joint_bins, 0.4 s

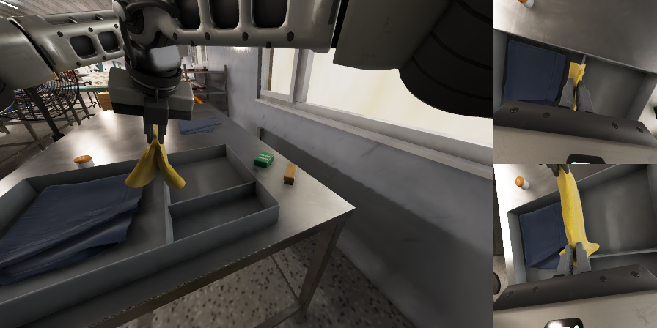R joints 128 -18 -97 60 -60 63 44, 412 256 206, 28 46 -85, 59 -77 -22, 8. L joints 125 35 -109 61 -87 108 55, 539 348 206, 8 33 -94, 60 -77 -22, 8. Torso joints 228. Base. Head 10 30. Camera 129 16 326, 85 15 -50, 17 -98 0

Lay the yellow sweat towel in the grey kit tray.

115 123 130 119 130 113 134 14 123 121 117 119 114 131 108 10 128 128 128 128 128 128
